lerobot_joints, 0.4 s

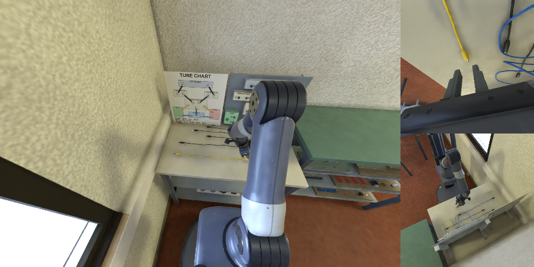R joints -5 44 100 -42 48 126, 467 -73 821, 1 -50 -87, 100 1 0, 24. Torso joints 463. Camera 19 162 1486, 66 7 -75, 11 -99 0
{"j1.pos": -5.2, "j2.pos": 43.6, "j3.pos": 99.6, "j4.pos": -41.9, "j5.pos": 47.8, "j6.pos": 126.2, "grip.pos": 22, "t1.pos": 462.7}

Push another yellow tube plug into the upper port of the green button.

{"j1.pos": -4.8, "j2.pos": 49.4, "j3.pos": 99.0, "j4.pos": -45.7, "j5.pos": 43.8, "j6.pos": 131.0, "grip.pos": 22, "t1.pos": 462.8}
